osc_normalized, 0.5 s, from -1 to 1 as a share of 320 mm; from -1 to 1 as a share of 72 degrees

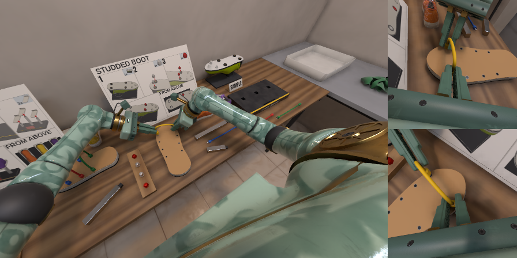R 522 -177 843, 34 51 -79, 80 -60 -5, 12. L 537 -88 864, -31 -77 -55, -93 37 0, 5. Base. Camera 144 -41 1328, 52 -33 -79, -54 -84 0

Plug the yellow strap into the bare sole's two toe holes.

[0.000, 0.000, 0.000, 0.000, 0.000, 0.000, 1.00, 0.001, 0.001, -0.045, 0.000, 0.000, 0.000, 1.00, 0.000, 0.000, 0.000]
